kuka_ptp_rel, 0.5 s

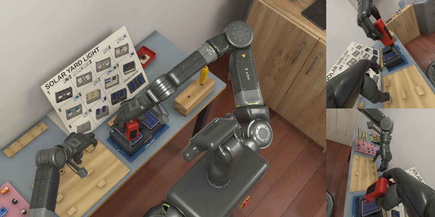R joints 119 37 -105 125 87 -45 38, 365 -5 1061, 0 6 -100, 56 83 4, 35, tips 10 19 124, 25 67 125, 7 70 125, -10 44 56, -22 42 50. L joints 85 59 -84 108 113 -53 -38, 431 150 986, 3 -14 -99, -20 97 -14, 64, tips 15 -8 124, 24 -86 125, 6 -86 125, -10 -40 66, -22 -39 60. Torso joints 299. Base. Camera -116 462 2347, 30 -41 -86, -73 -68 6

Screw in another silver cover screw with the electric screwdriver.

R: PTP_REL {A1 -0.17, A2 0.13, A3 0.03, A4 -0.72, A5 2.02, A6 0.71, A7 -3.71}
R: GRIP(20.0)
R: SET_thumb({thumb_x 3.0, thumb_y 1.0, thumb_z -1.5})
L: PTP_REL {A1 -0.06, A2 0.00, A3 -0.03, A4 0.00, A5 -0.03, A6 0.05, A7 -0.03}
